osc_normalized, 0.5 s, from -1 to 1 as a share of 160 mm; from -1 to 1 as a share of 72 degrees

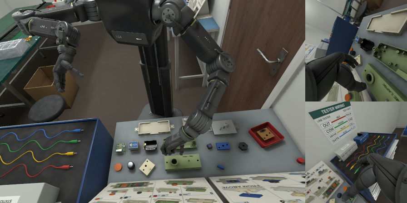R 480 -64 1190, 39 71 -58, 75 -61 -24, 81, tips 13 -10 103, 18 89 104, 3 90 105, -11 90 102, -24 88 86. L 491 347 890, 35 12 -93, -29 96 1, 52, tips 13 -7 105, 20 -72 106, 6 -72 105, -8 -34 55, -18 -33 50. Base. Camera 745 453 1563, -55 -35 -76, -40 91 -13

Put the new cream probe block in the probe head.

[0.000, 0.000, 0.000, 0.000, 0.000, 0.000, -1.00, 0.000, 0.000, 0.000, 0.000, 0.000, 0.000, 0.000, 0.000, 0.000, 0.000, 0.000, 0.000, 0.000, 0.000, 0.000, 0.285, -0.380, -0.101, 0.001, -0.050, -0.266, -0.29, 0.000, 0.000, 0.000, 0.000, 0.000, 0.000, 0.000, 0.000, 0.000, 0.000, 0.000, 0.000, 0.000, 0.000, 0.000, 0.000, 0.000, 0.000]
